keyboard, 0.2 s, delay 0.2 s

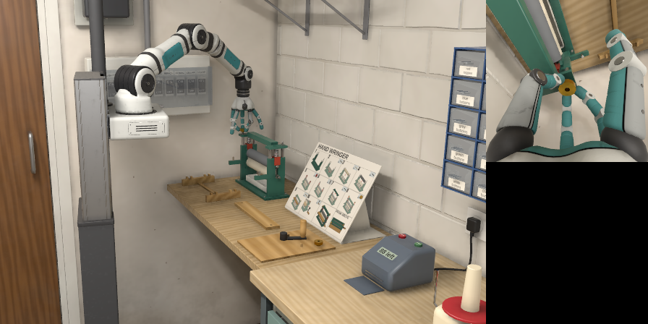R 3 500 2594, 0 100 1, -65 0 76, 25, tips 0 -20 146, 89 -29 145, 12 16 146, -12 16 146, -89 -29 145. Base. Camera 1598, 0 25 97, 100 -1 0

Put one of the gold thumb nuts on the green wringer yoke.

> f2 x15
